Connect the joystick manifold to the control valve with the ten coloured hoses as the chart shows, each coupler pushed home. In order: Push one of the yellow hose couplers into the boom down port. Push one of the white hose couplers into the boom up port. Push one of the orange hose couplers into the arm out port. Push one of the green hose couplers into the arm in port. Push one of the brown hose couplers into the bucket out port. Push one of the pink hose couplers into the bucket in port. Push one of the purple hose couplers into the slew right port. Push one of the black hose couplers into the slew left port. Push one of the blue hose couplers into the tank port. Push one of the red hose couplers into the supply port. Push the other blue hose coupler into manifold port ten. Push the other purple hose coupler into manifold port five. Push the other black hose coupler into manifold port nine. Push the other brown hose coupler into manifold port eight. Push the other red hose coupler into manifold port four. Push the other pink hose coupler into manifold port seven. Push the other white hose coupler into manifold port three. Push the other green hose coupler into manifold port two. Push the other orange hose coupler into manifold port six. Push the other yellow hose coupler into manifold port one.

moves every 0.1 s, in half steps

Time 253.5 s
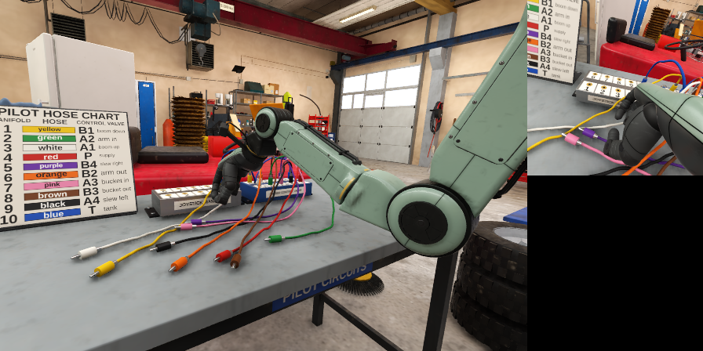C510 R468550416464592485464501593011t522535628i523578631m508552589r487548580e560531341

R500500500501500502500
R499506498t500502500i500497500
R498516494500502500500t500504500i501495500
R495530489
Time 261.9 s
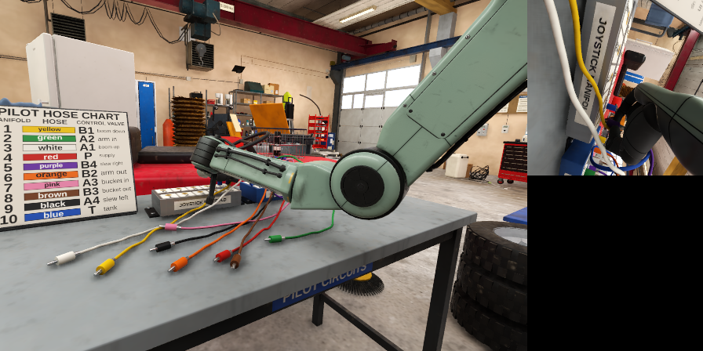C510 R471542456551538577418494557000t522541628i524568631m508553576r486551568e539520347

R500514500
R500510500
R500508500
hold
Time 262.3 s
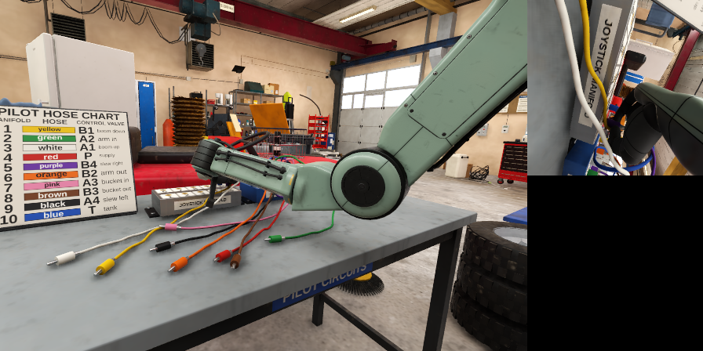C510 R471543456551538577418494557000t521541628i524568631m508553576r486551568e539520347

hold
R500510500502500504500t504523487i505478486m500501500r500501499
R502516499505500507500
R503520501505500507500
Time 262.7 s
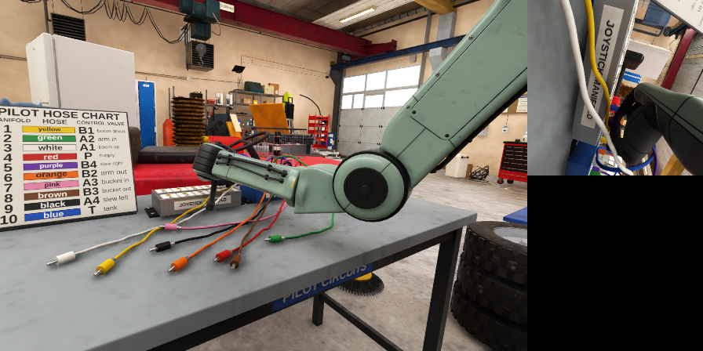C510 R471545455550537578418490557001t521541628i524568631m508554576r486552567e540521347

R501520502505500507500
R503522501505500507500
R503524501505500507500
R503526503502500506500
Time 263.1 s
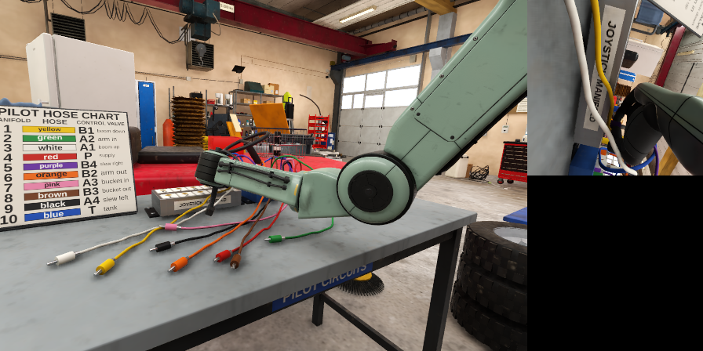C510 R471545455547537580419483556001t519541628i524568631m508554576r486552567e541521346

R503528503
R503526503500500500500
R503524503500500500500
R503524503500500500500
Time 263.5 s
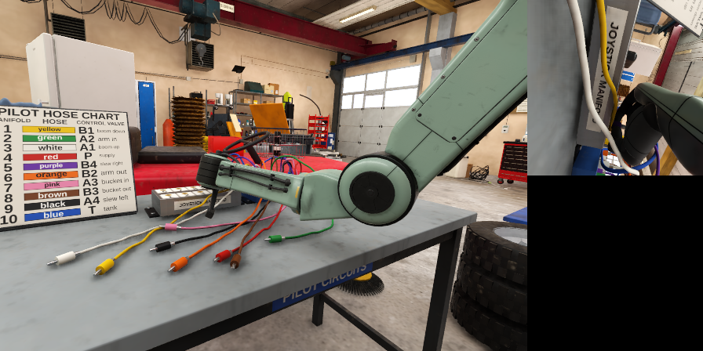C510 R471546455547537580419481556001t518541628i524568631m508554576r486552567e541522346

hold
hold
R503520503498500494500
R503516503494500492500
R502506504493502490500
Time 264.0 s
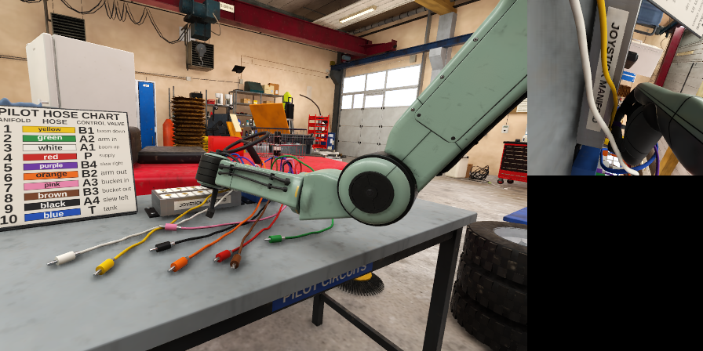C510 R471546455547537580419484556001t519541628i524568631m508554576r486552567e541522346

R502500504493502488500
R502494504493500488500
R501492502494500492500
hold
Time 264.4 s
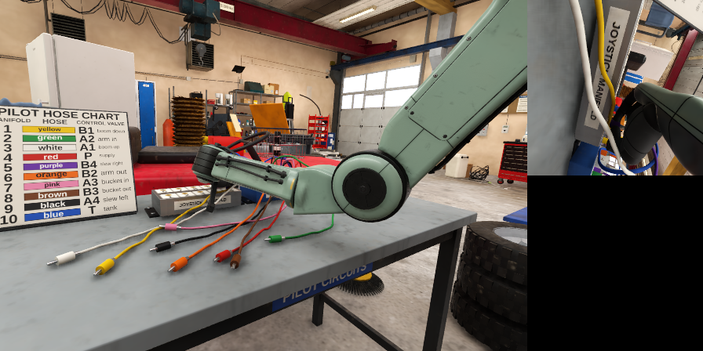C510 R471546456551538578418494557001t521541628i524568631m508554576r486552567e540520347

R501494502
R501494502500500500500
hold
Rt504524487
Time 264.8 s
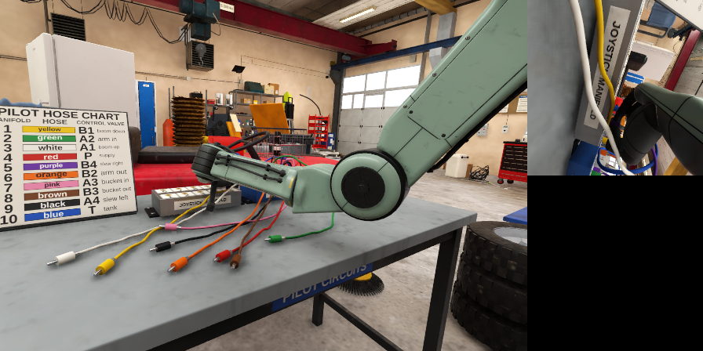C510 R471546456551537577418494557001t522541628i524568631m508554576r486552567e539520347

Rt502518491i503485490m500499503r500499503
Rt501505498i501499497m500500507r500497507
Rt500495500i498509500m500499512r500498508
Rt500494500i497510500m500498509r500499507
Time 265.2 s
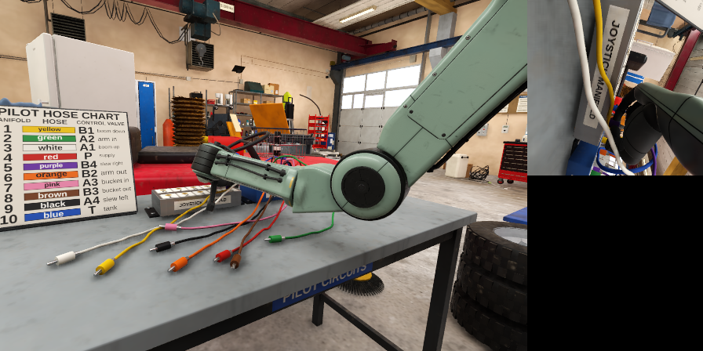C510 R471545456551537577418494557003t523540628i525570630m508553583r487549574e539520347

R500498500t499493501i497510501m500499506r500499506
Ri499504500
Rt500497501i500500499
Rt500498500i500498500
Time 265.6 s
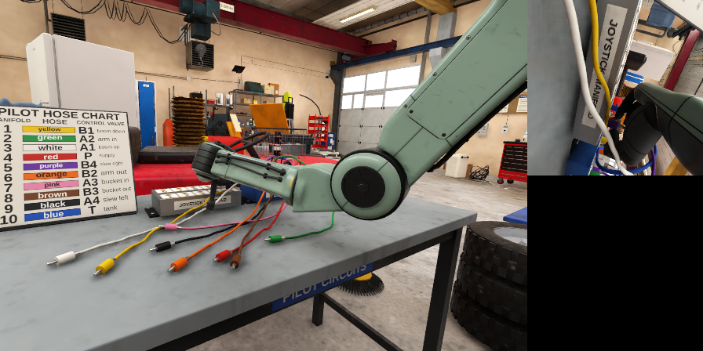C510 R471545456551537577418494557013t522534629i523579630m508552589r487548579e539520347

Rm500500501
Rt500500499
hold
Rt500501500
hold
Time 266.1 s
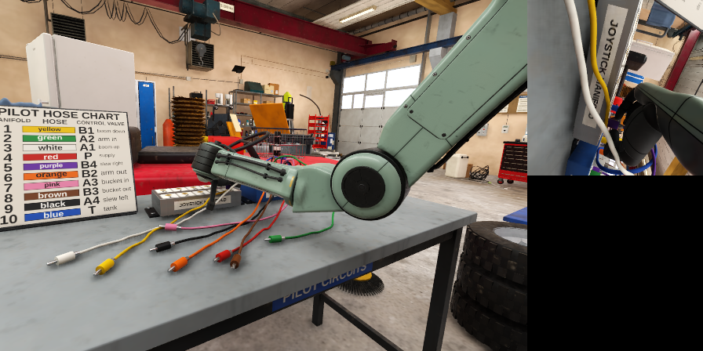C510 R471545456551537577418494557012t522534628i523578631m508552590r487548579e539520347

hold
R498496494t501501500
R493492490
R489482483
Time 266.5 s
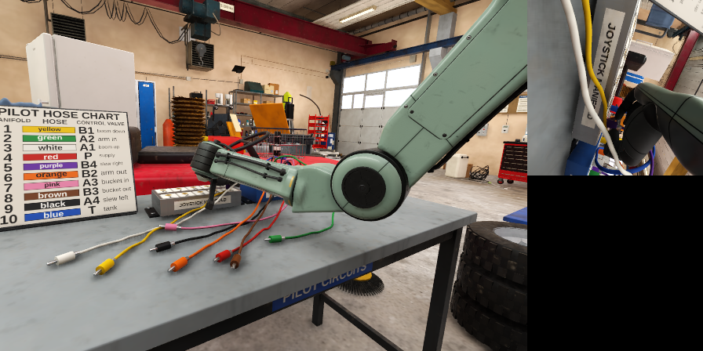C510 R471544455551538577418494557011t522534629i523578631m508552590r487548579e539520347

R483468475
R479450470
R480438467
R482436473
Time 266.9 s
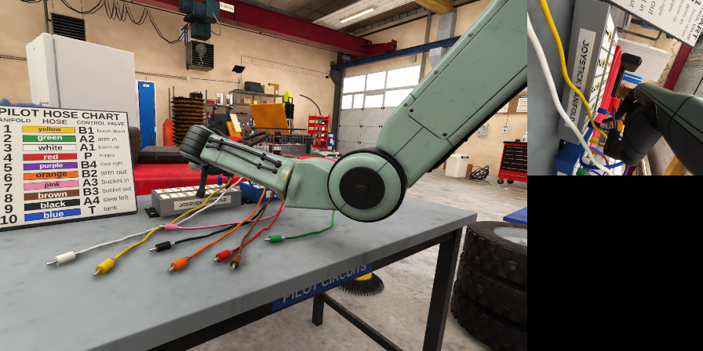C510 R466534448551538578418494557011t523535629i523578631m508552590r487548579e537520344

R487442479
R490456487
R495472493
R499486498
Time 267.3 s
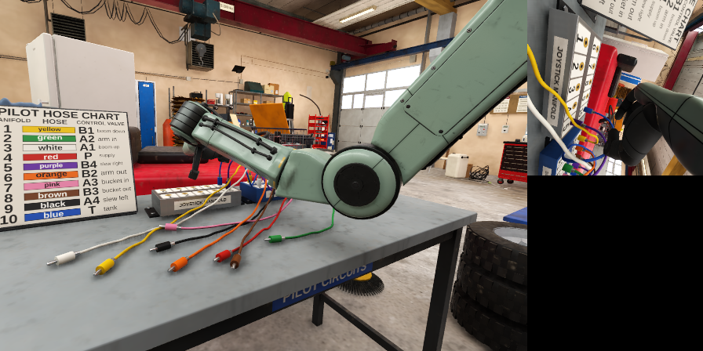C510 R464524445551538577418494557011t523535629i523578631m508552590r487548579e535519344

hold
hold
hold
R497504488493500505500
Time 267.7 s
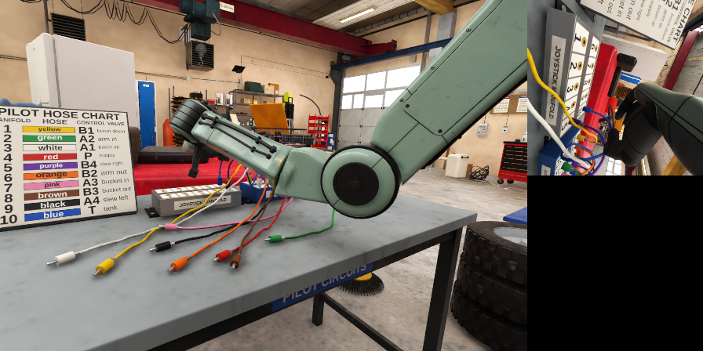C510 R464524445551538577418494557011t523535629i523578631m508552590r487548579e535518344

R498508475486502513500
R497514456474504522500
R496520439464504528500
R494524424455504536500
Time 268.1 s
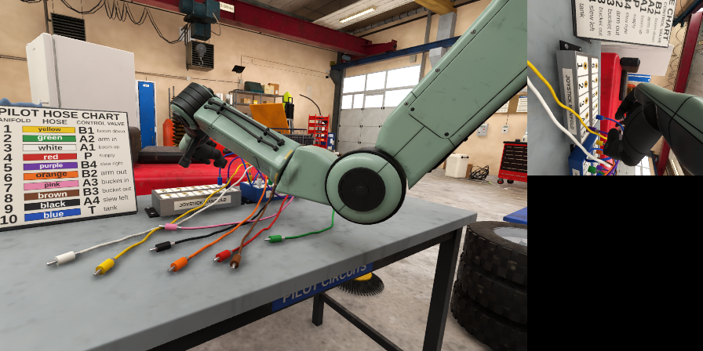C510 R463529433543563565420492560011t523535629i523578631m508552590r487548579e536520342

R495530415450504541500
R496532413448506541500
R497534415446506542500
R495536415444506543500
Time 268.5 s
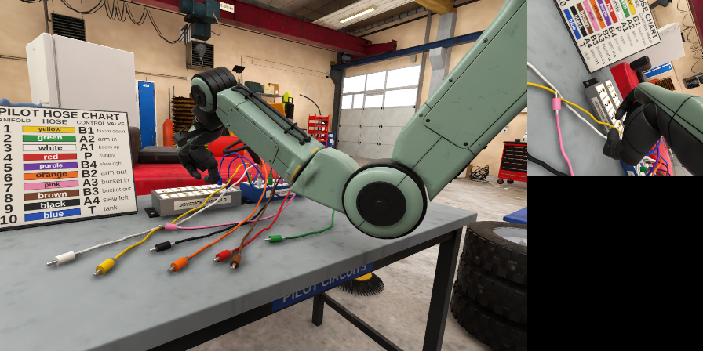C510 R461537412518593533425492566011t523535629i523578631m508552590r487548579e541524340

R497538416444506543500
R499538416446506542500
R497540416445504540500
R499538425451504538500
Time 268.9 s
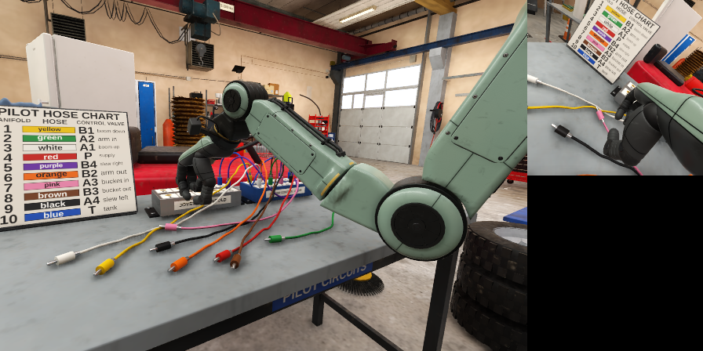C510 R459546392488599493429496571011t523535629i523578631m508552590r487548579e553529337

R499534435458504533500
R500526452467504525500
R498516470479504517500
R498508486489502509500
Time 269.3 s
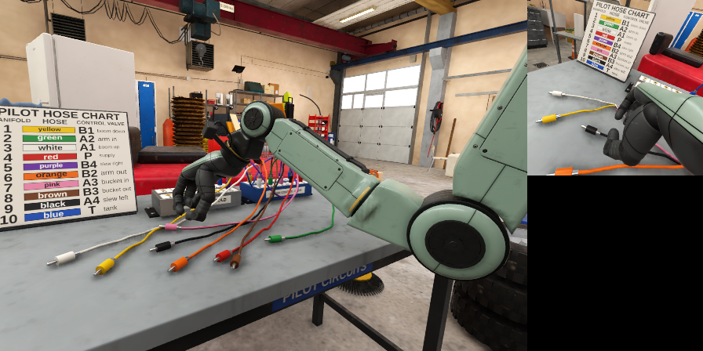C510 R458550382472592474432499573011t523535629i523578631m508552590r487548579e562533332

R500504496
hold
hold
R493506494
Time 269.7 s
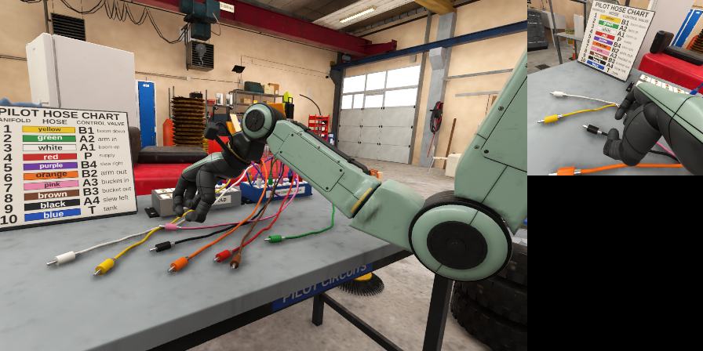C510 R457551381471592473432500573011t523535629i523578631m508552590r487548579e563533332

R485516485
R475526476
R470536469
R473538472
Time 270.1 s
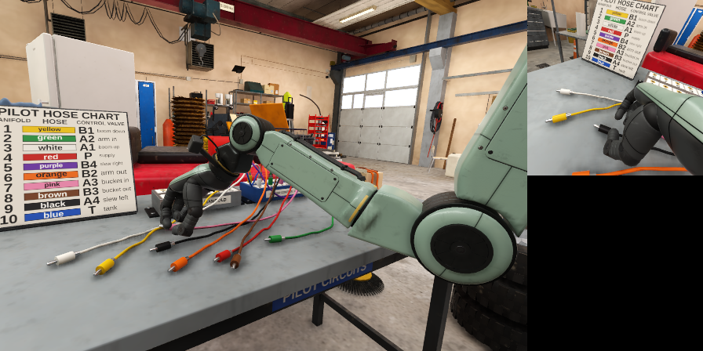C510 R452557376472592473432500573011t523535629i523578631m508552590r487548579e562533330

R481538480
R492532490500502500500
R498526496
R500520500
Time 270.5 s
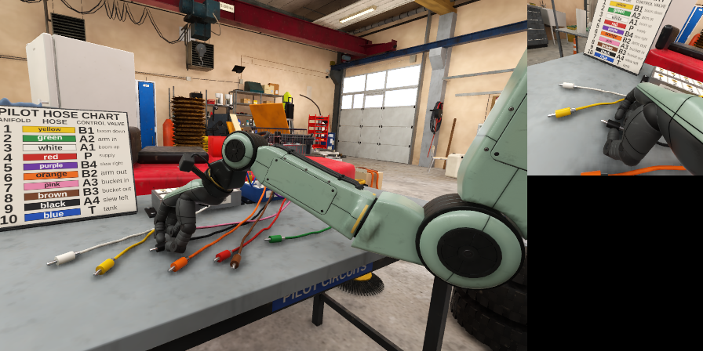C510 R450564374472592473432500573011t523535629i523578631m508552590r487548579e562534329

R500512500
R500506500
Rt499500500
hold
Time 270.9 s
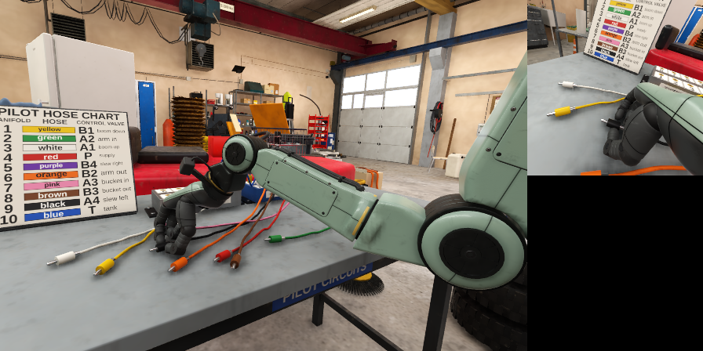C510 R450565374471592474432500573011t523535628i523577630m508552590r487548579e563534329

hold
Rt499503500i500497500
R500504500t500505500i501495500
hold
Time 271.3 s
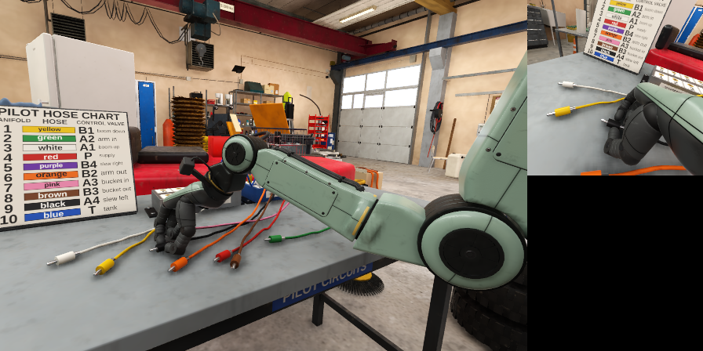C510 R450565374471592473432500574006t523538628i524574630m508552590r487548579e563534329

Ri501495500
Ri500495500
Rt499496500i500498500
Rt500505498i501494497m500500498r500500499
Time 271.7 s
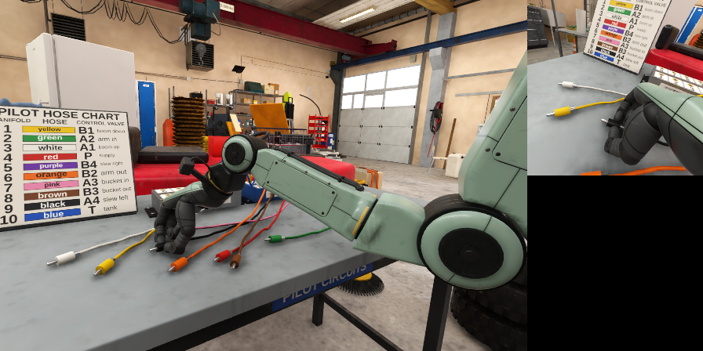C510 R450565374471592474432500574004t523538628i524570630m508552590r487548579e563534329

Rt501514493i503487492m500500496r500500496
Rt502521490i504482489
Ri503484490m500500496r500500496
R500500500t502518492i503483492m500500496r500500497
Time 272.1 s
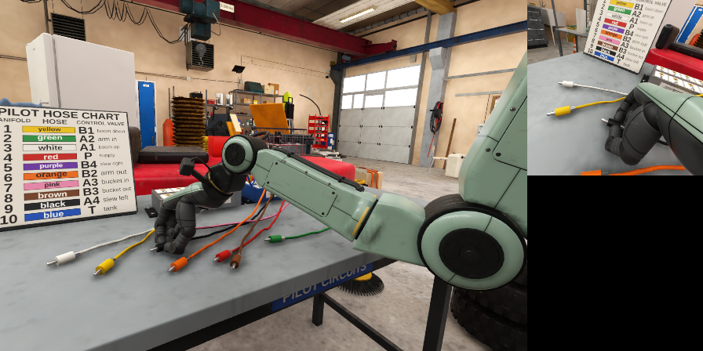C510 R450565374471592473432500573001t523541627i525568629m508552585r487548575e563534329

Rt502520490i504482490m500500496r500500497
Rt502519491i503483491m500500496r500501497
Rt502515493i503486493m500500496r500501497
Rt502517491i503484491m500500496r500501497
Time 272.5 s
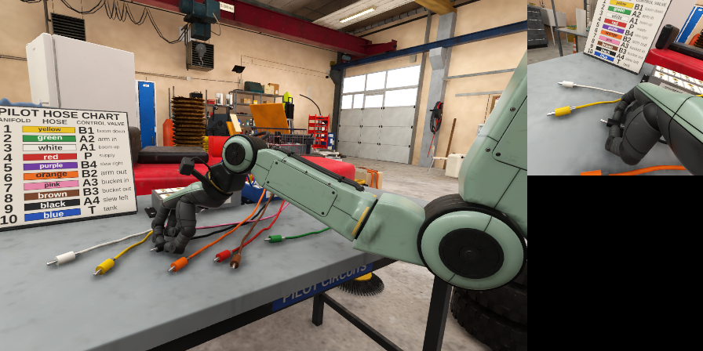C510 R450565374471592473432500574001t523541628i528568630m508552579r487549571e563534329

Rt502519490i501482490m500500496r500501497
Rt503521489i500482489m500501497
Rr500501498
Rm500502499r500502499
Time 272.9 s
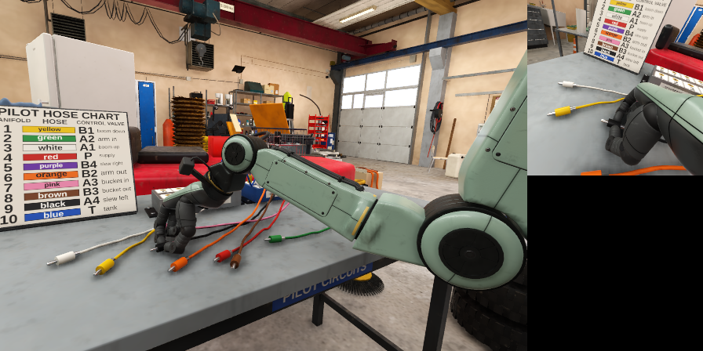C510 R450565374471592473432500573001t522541628i525568630m508553576r487551568e563534329

hold
hold
R500496500
R501486502
R498468512506498498500t503519490i503483491r500500499
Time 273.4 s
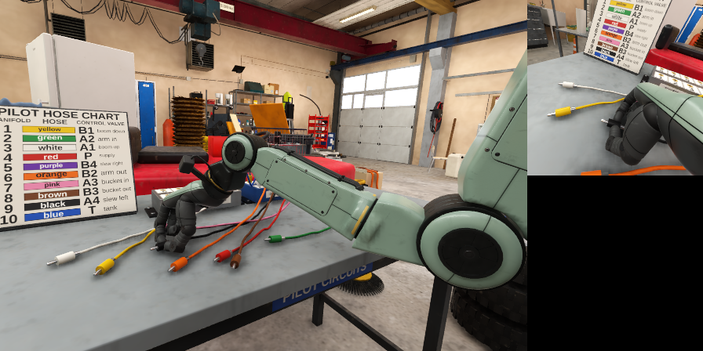C510 R450563374472592473432500573001t522541628i525568630m508554575r487552568e562534329

R499456524512498493500t503515492i502487493m500500499
R497448545522496484500t502511495i501491496m500500498r500501498
R496446567530494479500t503510495i502492496m500500499r500500499
R495448587540494472500t502512494i502489494
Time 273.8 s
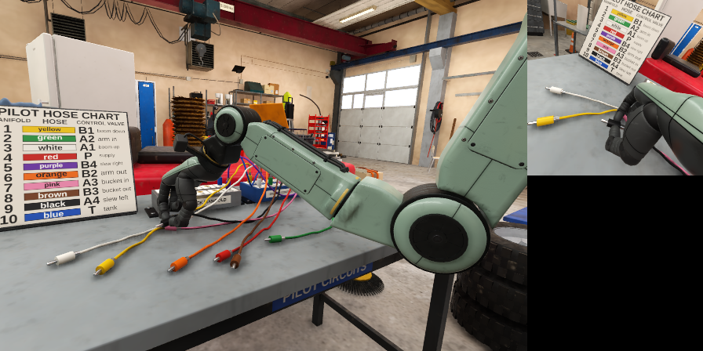C510 R450553384482598488430496571002t523540628i524569630m508554574r487553566e554531333

R495454597546492465500t502509496i502492496
R494454600548492465500t502511495i502490495m500500501r500500501
R495456602549492466500t502513493i502488493
R495458602551490466500t502516492i502486492
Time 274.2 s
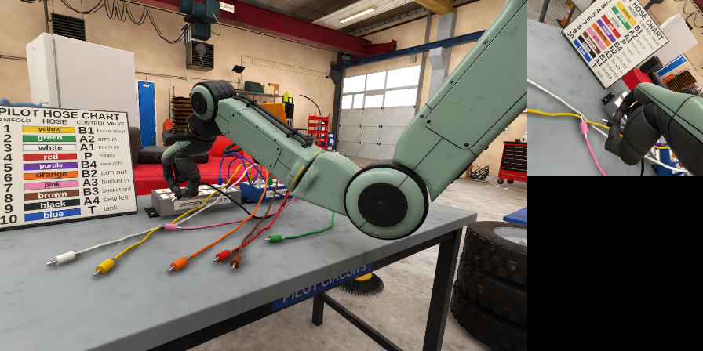C510 R450543408507597522424491564002t523540628i524569630m508554575r487552567e541523341

R496458604551490466500t502518491i503484491
R498460603551492466500t503520490i504482489
R498462603551492466500t503520489i504481488
R498462603551490466500t503522488i503479487
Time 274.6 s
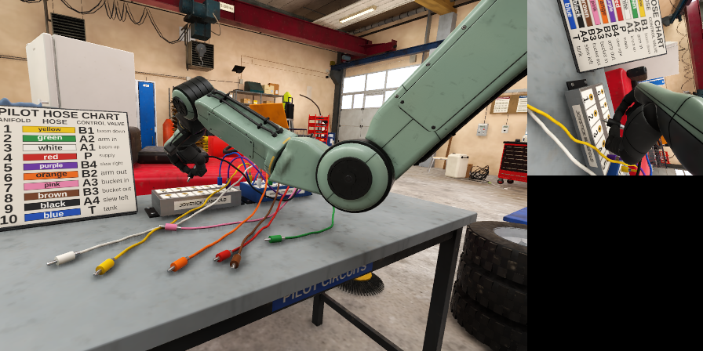C510 R450533433529577556417490555001t523541628i525569630m508555575r487552567e532516346

R498466603550490468500i504480488
R500478598546490470500
R502496586539492475500
R505522568529494481500
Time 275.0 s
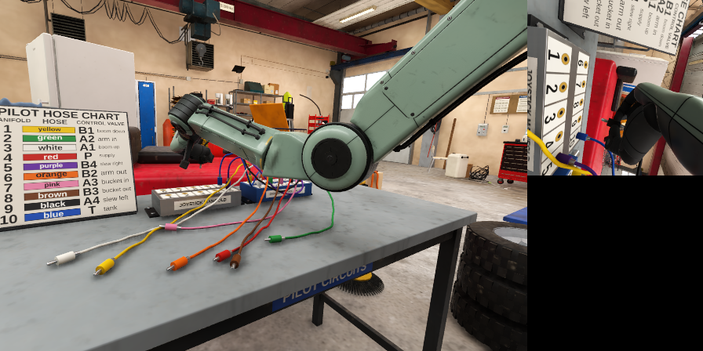C510 R451527455539547579412493548001t523541628i524568630m508555575r487552567e528511352

R505544548519494488500
R506556530
R506556515
R505540507
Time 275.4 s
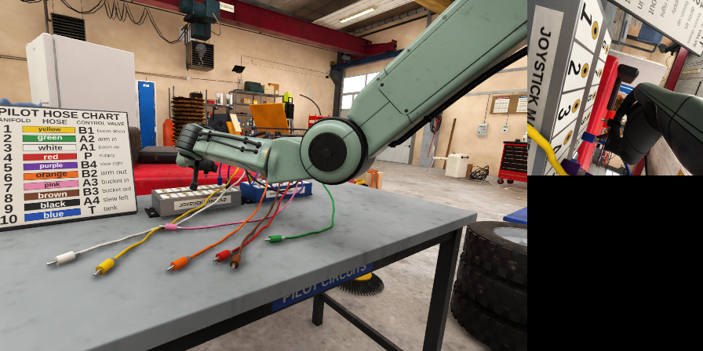C510 R452537463540538583411494545001t523541628i524568630m508555575r487552567e528509355

R501524502t503520489i504481489
R500512500t503521489
Rt502517491i503484491
Rt502513494i503488494m500500499r500500499
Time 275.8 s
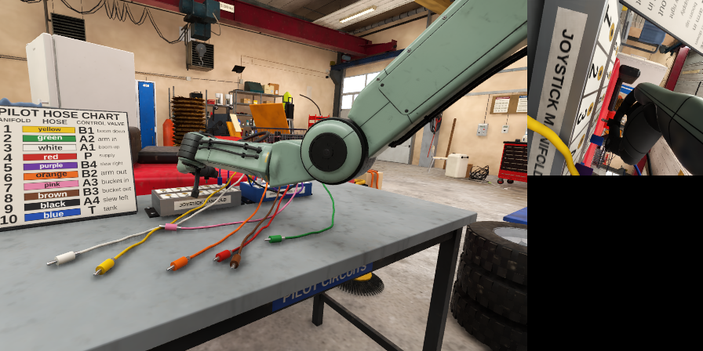C510 R453540464540538584411494545001t523541628i525569630m508555575r487552567e529509355

Rt501510496i501490496
Ri499490495
Rm500500501r500500501
hold
